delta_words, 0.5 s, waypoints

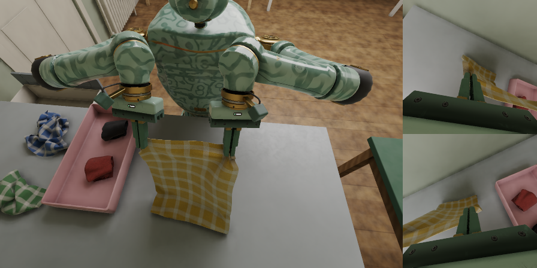R -158 429 230, -6 84 -54, -96 9 25, 2. L 65 428 207, -6 85 -53, -99 -10 -5, 4. Base. Camera 764, -1 86 51, 100 1 0

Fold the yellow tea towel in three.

R right 3 up 88 away 51 tipnear 9 tipleft 1 open 1 L right 7 up 88 away 51 tipnear 9 tipleft 1 open 1 B500500500
